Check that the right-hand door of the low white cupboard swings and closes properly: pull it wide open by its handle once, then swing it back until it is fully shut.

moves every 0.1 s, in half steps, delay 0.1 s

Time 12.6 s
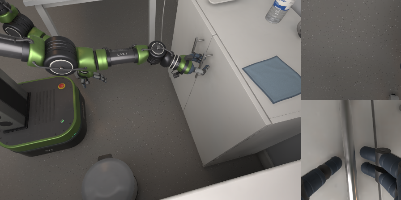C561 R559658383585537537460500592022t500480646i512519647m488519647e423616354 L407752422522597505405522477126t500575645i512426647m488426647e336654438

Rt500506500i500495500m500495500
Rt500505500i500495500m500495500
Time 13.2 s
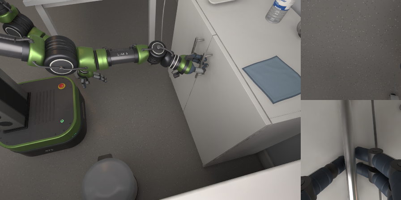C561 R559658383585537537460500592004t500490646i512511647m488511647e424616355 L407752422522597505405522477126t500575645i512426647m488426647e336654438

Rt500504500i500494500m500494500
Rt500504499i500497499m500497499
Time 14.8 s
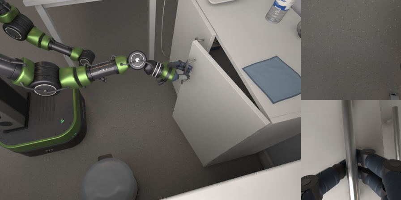C561 R538658372584538539458500591000t500500642i512502645m488502645e403638346 L407752422522597505405522477126t500575645i512426647m488426647e336654438

R403498415500494500500t500519488i500484491
R407498409500494500500
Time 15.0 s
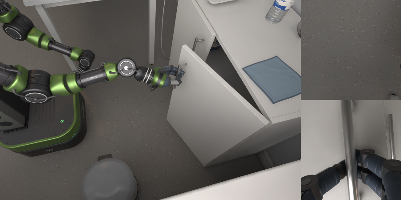C561 R527658363583538541456500590000t500500642i512502645m488502645e389646340 L407752422522597505405522477126t500575645i512426647m488426647e336654438

R413498403
R420498398501496498500
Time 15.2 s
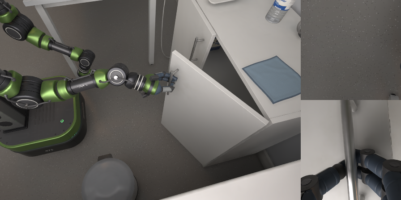C561 R521658357583538542455500589000t500500642i512502645m488502645e385648338 L407752422522597505405522477126t500575645i512426647m488426647e336654438

R427498393501496498500
R433498388500496500500
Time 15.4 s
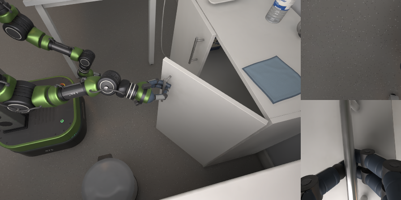C561 R513658346582537543454500589000t500500642i512502645m488502644e374652334 L407752422522597505405522477126t500575645i512426647m488426647e336654438

R440498385500496500500
R448498380500496500500
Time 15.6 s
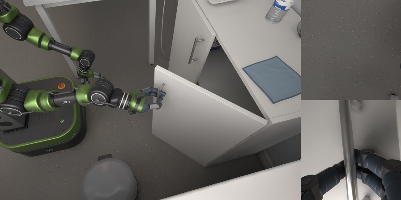C561 R508658335581538544452499588000t500500642i512502645m488502644e369653332 L407752422522597505405522477126t500575645i512426647m488426647e336654438

R456498379500496500500t500516490i500487493m500487493
R464498374498496499500t500510494i500492496m500492496
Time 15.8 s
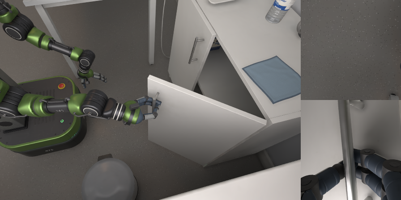C561 R505658328581538545451499587000t500500642i512502645m488502644e368653331 L407752422522597505405522477126t500575645i512426647m488426647e336654438

R472498373498496499500t500504498i500497499m500497499
R481500371500496500500t500498501i500502501m500502501
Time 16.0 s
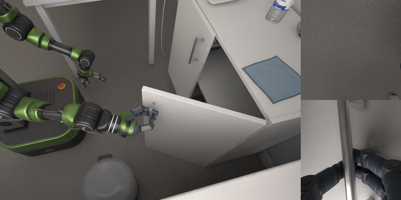C561 R502658317580537546450500587000t500499643i512502645m488502645e366653329 L407752422522597505405522477126t500575645i512426647m488426647e336654438

R489500370500496500500t500497501i500503501m500503501
R499500369500496500500
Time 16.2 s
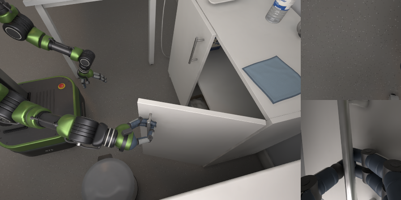C561 R500658305580537547449500586000t500497643i512504646m488504646e367653327 L407752422522597505405522477126t500575645i512426647m488426647e336654438

R508498370500496500500
R515496370500496500500
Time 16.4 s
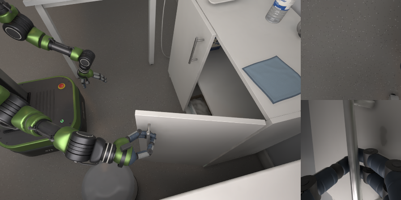C561 R501658291579537549447499585000t500497643i512506646m488504646e373651320 L407752422522597505405522477126t500575645i512426647m488426647e336654438

R520496381500496500500
R524496396498496499500
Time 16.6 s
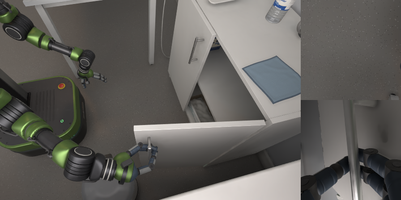C561 R502658280578537550446499584000t500496643i512506646m488505646e378649314 L407752422522597505405522477126t500575645i512426647m488426647e337654438

R522498421i500499499
R516498444
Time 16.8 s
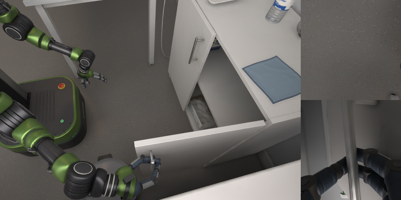C561 R505658272578537551445500584000t500496643i512506646m488505646e382646309 L407752422522597505405522477126t500575645i512426647m488426647e337654438

R509498465i500499500
Ri500499500
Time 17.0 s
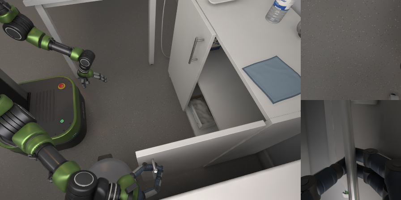C561 R505658269578537551445500583000t500496644i512506646m488505646e384645308 L407752422522597505405522477126t500575645i512426647m488426647e337654438

R501496496500500500500i500498500
hold
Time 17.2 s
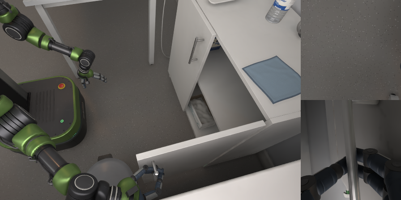C561 R506658268578537551445500584000t500496644i512505646m488505646e385644306 L407752422522597505405522477126t500575645i512426647m488426647e337654438

hold
hold
Rt500501500
hold
R499498502
Rm500499500
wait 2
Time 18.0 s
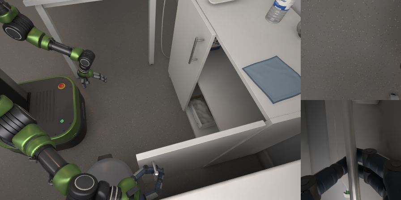C561 R506658268577537551445500583000t500496644i512505646m488505646e385644306 L407752422522597505405522477126t500575645i512426647m488426647e336654438

R492496519
R484496538
R478498565500502500500
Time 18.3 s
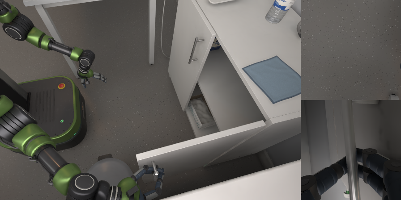C561 R506658268578537551445500584000t500496644i512505646m488504646e384644307 L407752422522597505405522477126t500575645i512426647m488426647e337654438

R475496584500504500500
R475498606500504500500t500508496i500493496m500494497
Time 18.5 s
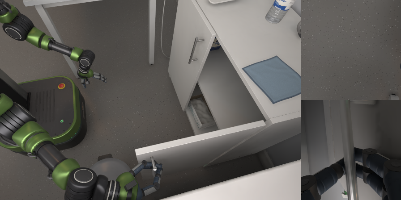C561 R504658275578537551446500584000t500496644i512505646m488504646e380648313 L407752422522597505405522477126t500575645i512426647m488426647e337654438

R476496619500504500500t500511495i500491496m500492496
R483498626500504500500
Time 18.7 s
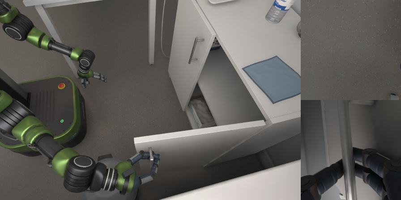C561 R502658281578538550447500585000t500497644i512504646m488504646e377649315 L407752422522597505405522477126t500575645i512426647m488426647e336654438

R489496628t500512495i500491496m500491496
R496496628499504497500t500513493i500489494m500489494
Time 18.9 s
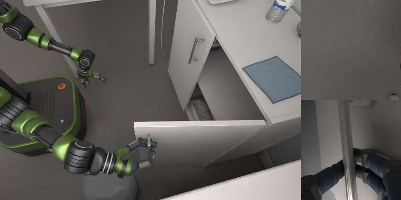C561 R501658292579538549448499585000t500498643i512504646m488504645e372651321 L407752422522597505405522477126t500575645i512426647m488426647e337654438

R505496629501504498500t500516491i500487493m500487493
R513498627501504498500t500517489i500485492m500485492
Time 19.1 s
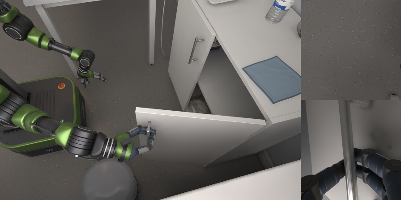C561 R500658303579538548449500586000t500499643i512504646m488503645e369653325 L407752422522597505405522477126t500575645i512426647m488426647e337654438

R522498625500504500500t500519487i500483491m500483491
R528496623500504500500t500518489i500484492m500484492
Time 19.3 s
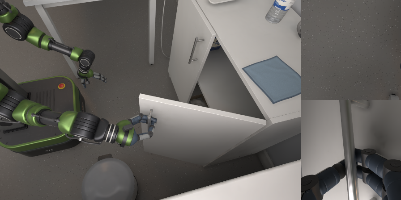C561 R502658317580537546450500587000t500500642i512503645m488503645e366653329 L407752422522597505405522477126t500575645i512426647m488426647e337654438

R535496623500504500500t500511493i500490495m500490495
R545496619500504500500t500505497i500495498m500496498
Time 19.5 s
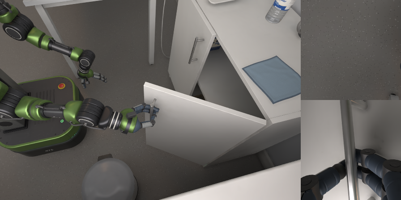C561 R505658328581538545451500587000t500500642i512503645m488502645e368653331 L407752422522597505405522477126t500575645i512426647m488426647e337654438

R552496617501504498500t500513492i500489494m500489494
R559496612500504500500t500520487i500483491m500484491
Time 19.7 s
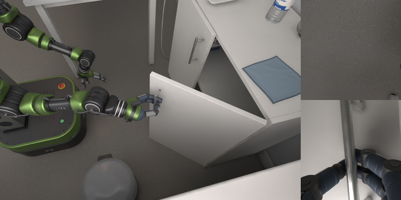C561 R508658336581538544452500588000t500499643i512503645m488503645e369653332 L407752422522597505405522477126t500575645i512426647m488426647e337654438

R566496610500504500500i500483490
R572496604500506500500m500484491
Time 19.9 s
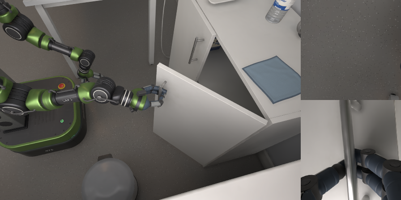C561 R513658346582537543453500588000t500500642i512502645m488502645e374652334 L407752422522597505405522477126t500575645i512426647m488426647e337654438

R578496599t500519488
R584496593500504500500
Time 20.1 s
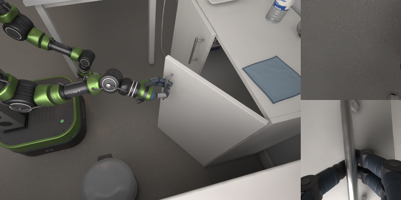C561 R521658357583537542455500589000t500500642i512501645m488502644e384648338 L407752422522597505405522477126t500575645i512426647m488426647e337654438

R591496588500504500500
R597498582500506500500
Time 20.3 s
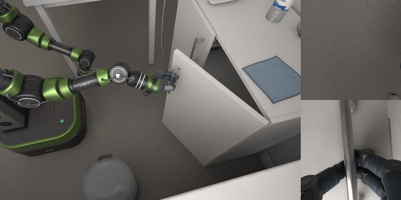C561 R529658365583537541456500590000t500501642i512501645m488501644e392644342 L407752422522597505405522477126t500575645i512426647m488426647e336654438

R601498575
R597496563500504500500
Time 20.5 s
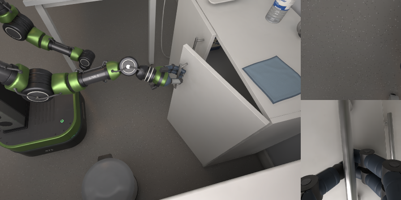C561 R535658370584537540457500590000t500501642i512501645m488501644e397642344 L407752422522597505405522477126t500575645i512426647m488426647e336654438

R589496550500504500500
R574496538
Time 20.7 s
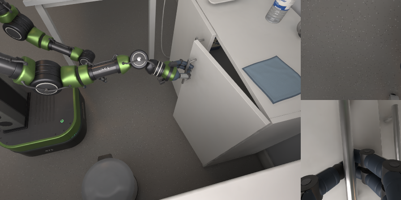C561 R544658376584537539458500591000t500501642i512501645m488501644e406635348 L407752422522597505405522477126t500575645i512426647m488426647e336654438

R560496529499504502500
R544498517
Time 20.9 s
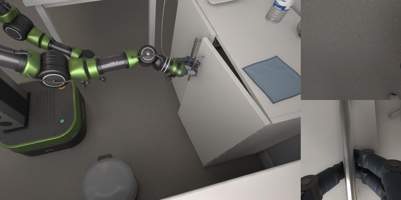C561 R553658381585537538459500591000t500500642i512501645m488501644e418624353 L407752422522597505405522477126t500575645i512426647m488426647e336654438

R531496511
R518498505
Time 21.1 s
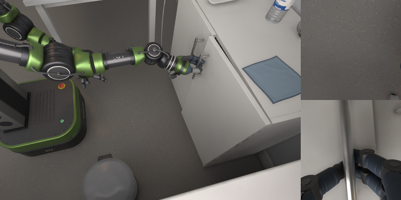C561 R556658382585537537460500592000t500500642i512501645m488501644e420620354 L407752422522597505405522477126t500575645i512426647m488426647e336654438

R511496502
R504496501t500514492i500488494m500488494
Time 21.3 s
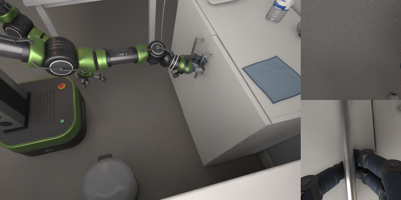C561 R559658383585537537460500592000t500500642i512501645m488501644e423616355 L407752422522597505405522477126t500575645i512426647m488426647e336654438

Rt500508496i500494497m500494497
Rt500502499i500499499m500499499
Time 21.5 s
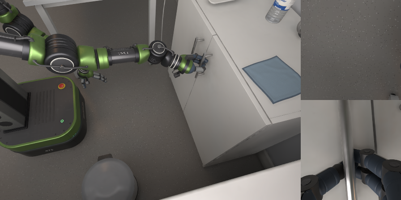C561 R559658384585537537460500592000t500500642i512502645m488502645e425614355 L407752422522597505405522477126t500575645i512426647m488426647e336654438

Ri500498499m500498499
Rt500512493i500489494m500490495
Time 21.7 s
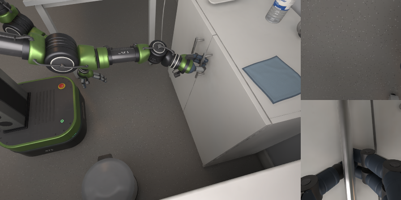C561 R559658384585538537460500592000t500500642i512503645m488503645e425614355 L407752422522597505405522477126t500575645i512426647m488426647e336654438

Rt500515492i500487494m500488494
Rt500509496i500492496m500492496
R498498496t500506497i500494497m500494497
R499498494t500506497
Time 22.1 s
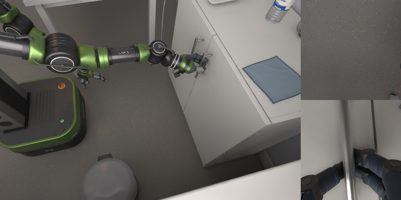C561 R560658384585538537460500592000t500500642i512503645m488503645e425614355 L407752422522597505405522477126t500575645i512426647m488426647e336654438

R499498494
hold
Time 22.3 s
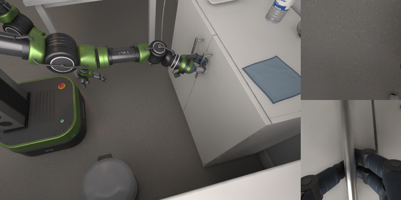C561 R560658383585538537460500592000t500500642i512503645m488503645e425614355 L407752422522597505405522477126t500575645i512426647m488426647e336654438

Rt500508496i500492496m500492496
Rt500511494i500490495m500490495
Rt500513493i500488494m500488494
R497496498t500512493
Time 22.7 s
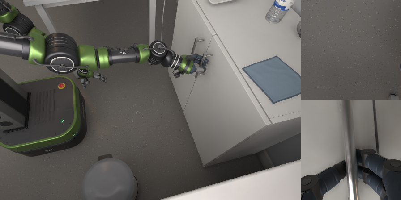C561 R560658383585538537460500592000t500501642i512503645m488503645e425614355 L407752422522597505405522477126t500575645i512426647m488426647e336654438

Rt500500498i500499498m500498498
R495498497t500482503i500514501m500514501
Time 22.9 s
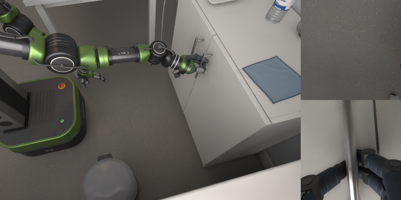C561 R560658383585538537460500592000t500501642i512503645m488503645e425614355 L407752422522597505405522477126t500575645i512426647m488426647e336654438

R494498498t500475503i500520501m500516501
R494498498t500478504m500518502
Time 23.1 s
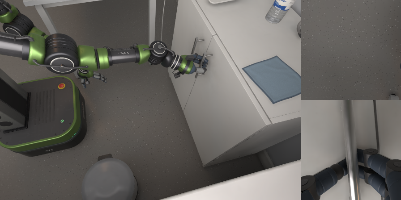C561 R559658383585538537460500592008t500487644i512513646m488512645e425614355 L407752422522597505405522477126t500575645i512426647m488426647e336654438

R494496498t500486501i500513501m500514501
R491496496
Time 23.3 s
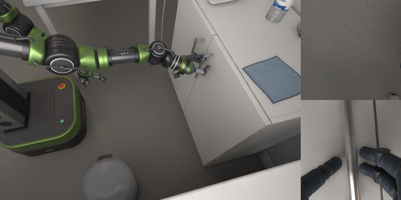C561 R559658382585538537460500592025t500478645i512521646m488519646e424615355 L407752422522597505405522477126t500575645i512426647m488426647e336654438

R483498493t500496500
R470498487t500494500i500505500m500505500
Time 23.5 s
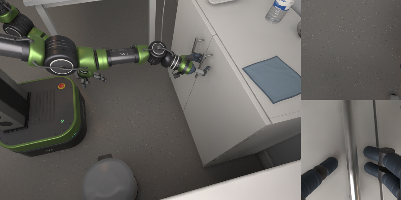C561 R559658382585538537460500592034t500474645i512525647m488525646e424616354 L407752422522597505405522477126t500575645i512426647m488426647e336654438

R450498478t500493500i500507500m500507500
R429498469
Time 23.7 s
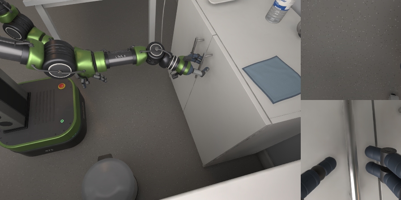C561 R555658381585538537460500592042t500470645i512529647m488529646e418623352 L407752422522597505405522477126t500575645i512426647m488426647e336654438

R407498459t500492500i500509500m500509500
R395496456t500495500i500505500m500505500
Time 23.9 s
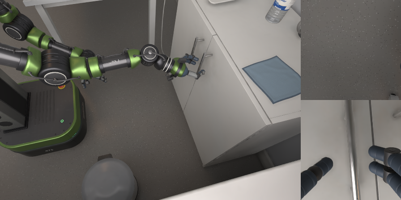C561 R550658378585538537460500592047t500467645i512532647m488532646e414627351 L407752422522597505405522477126t500575645i512426647m488426647e336654438

R396496457t500490500i500510500m500510500
R411496464t500495500i500505500m500505500
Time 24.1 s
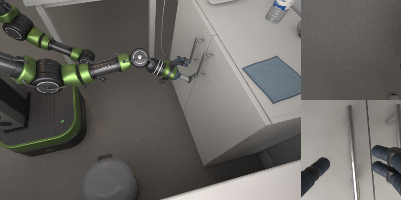C561 R540658374585538537460500592056t500463645i512536647m488536646e405636348 L407752422522597505405522477126t500575645i512426647m488426647e336654438

R434498472t500489500i500511500m500511500
R455498481
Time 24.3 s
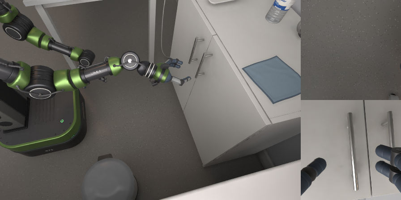C561 R533658371585538537460500592065t500458645i512540647m488540646e397642345 L407752422522597505405522477126t500575645i512426647m488426647e336654438

R475498490
R489498495
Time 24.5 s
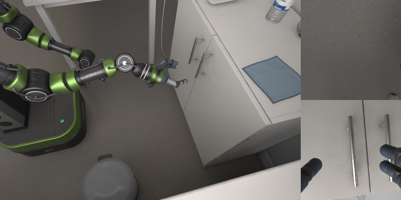C561 R529658370585538537460500592077t500452645i512546647m488546647e392644344 L407752422522597505405522477126t500575645i512426647m488426647e336654438

hold
hold
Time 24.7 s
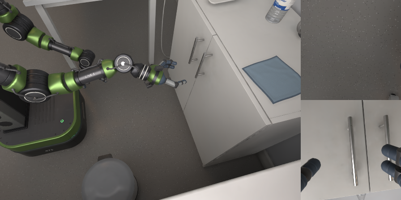C561 R529658369585538537460500592079t500451645i512547647m488548646e391645343 L407752422522597505405522477126t500575645i512426647m488426647e336654438

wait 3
R498498503
R499498504
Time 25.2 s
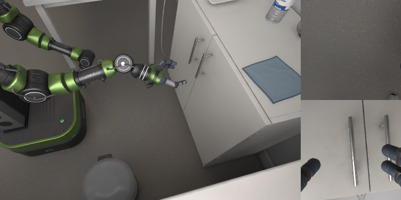C561 R529658369585538537460500592080t500451645i512547647m488548646e391645343 L407752422522597505405522477126t500575645i512426647m488426647e336654438

hold
hold
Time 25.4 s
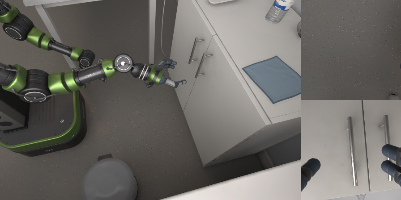C561 R529658370585538537460500592080t500451645i512547647m488548646e391645343 L407752422522597505405522477126t500575645i512426647m488426647e336654438

hold
hold
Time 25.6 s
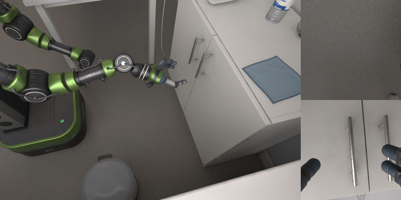C561 R529658370585538537460500592080t500451645i512547647m488548646e391645343 L407752422522597505405522477126t500575645i512426647m488426647e336654438

hold
hold
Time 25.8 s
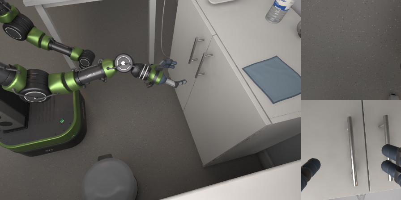C561 R529658370585538537460500592080t500451645i512547647m488548646e391645343 L407752422522597505405522477126t500575645i512426647m488426647e336654438

hold
hold
